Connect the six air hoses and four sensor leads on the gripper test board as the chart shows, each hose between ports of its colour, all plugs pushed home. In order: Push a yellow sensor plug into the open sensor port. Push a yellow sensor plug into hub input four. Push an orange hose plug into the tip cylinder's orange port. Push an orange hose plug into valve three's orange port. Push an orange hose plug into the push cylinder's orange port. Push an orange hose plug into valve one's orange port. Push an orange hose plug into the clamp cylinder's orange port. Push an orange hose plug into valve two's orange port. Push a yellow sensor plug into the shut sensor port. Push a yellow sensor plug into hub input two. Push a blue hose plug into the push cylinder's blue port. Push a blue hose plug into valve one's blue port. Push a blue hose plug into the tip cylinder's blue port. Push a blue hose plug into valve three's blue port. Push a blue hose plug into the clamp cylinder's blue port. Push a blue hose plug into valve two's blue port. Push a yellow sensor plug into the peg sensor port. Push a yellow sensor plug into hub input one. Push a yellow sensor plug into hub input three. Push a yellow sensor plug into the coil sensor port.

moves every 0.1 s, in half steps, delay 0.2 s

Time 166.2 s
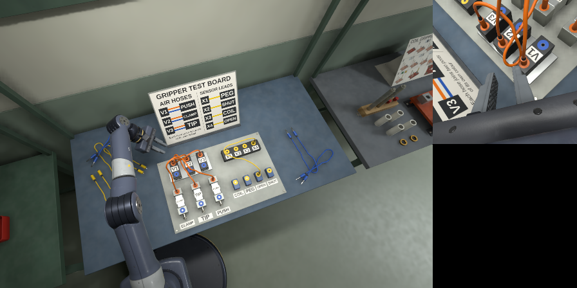C566 R451732343564576488482500402024e436677270

B500490500
B500479500
B500469500
B500459500
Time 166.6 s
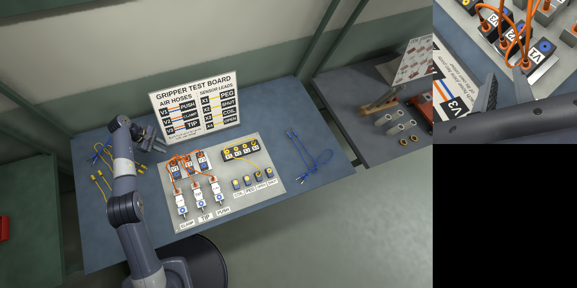C566 R453731344564576488482500402024e437677270

B500451500
B500443500
B500439500
B500435500
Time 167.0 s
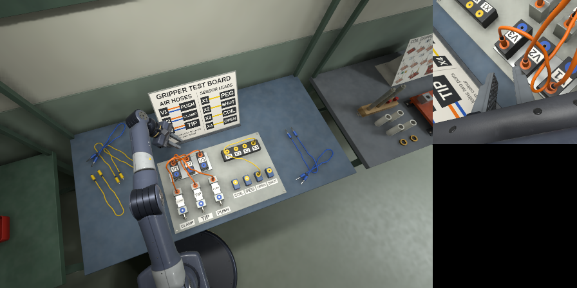C566 R471732350564576488482500402024e453677276

B500433499
B500435499
B500436500
B500440500
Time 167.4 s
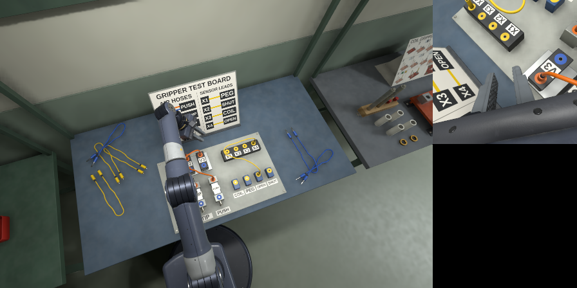C566 R498732360564576488481500402024e480677285

B499446500
B499454500
B500463500
B501473500
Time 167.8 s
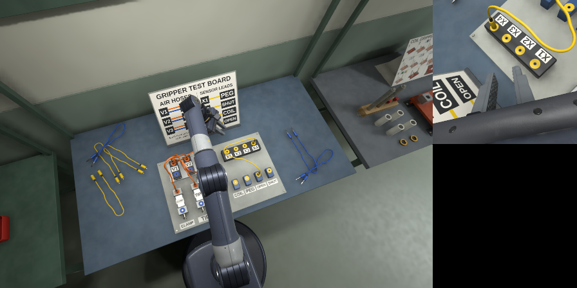C566 R523732368564576488481500402024e505677294

B500483500
hold
hold
hold
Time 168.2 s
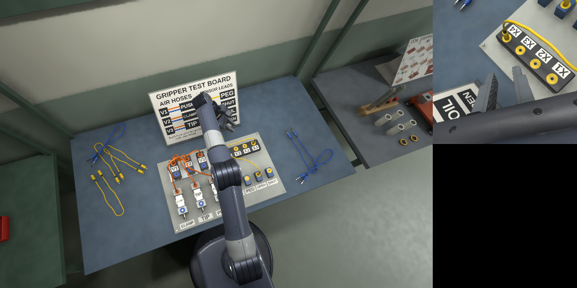C566 R533732372564576488481500402024e517677298

hold
hold
hold
hold
